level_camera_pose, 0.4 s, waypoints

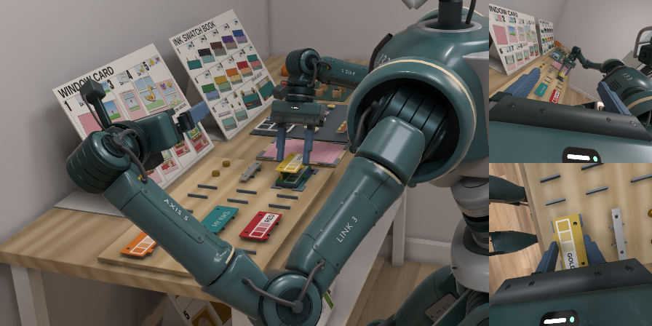R 80 587 1480, -15 91 -38, -93 0 37, 48. L -131 340 1027, 31 7 95, 90 -33 -27, 110. Base. Camera 652, -2 37 93, 100 5 0
R520647620485591462407500537048 L467585507531507595590467473110 B500500500

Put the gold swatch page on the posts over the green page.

R520648620485591462407500537042
